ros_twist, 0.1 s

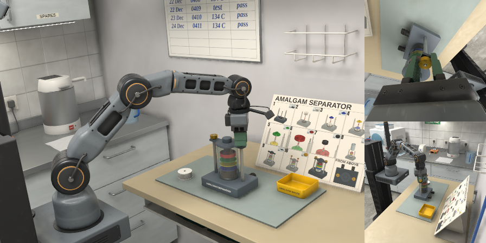R 562 -256 199, 1 0 -100, -81 -59 0, 27. Base. Camera -457 -1121 690, 63 72 -29, 73 -68 -9

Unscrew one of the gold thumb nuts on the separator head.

twist: {linear: {x: 0.000, y: 0.000, z: 0.000}, angular: {x: -0.01, y: 0.00, z: 0.26}}
gripper: {position: 0.042}
cmd_vel: {linear: {x: 0.000, y: 0.000}, angular: {z: 0.00}}
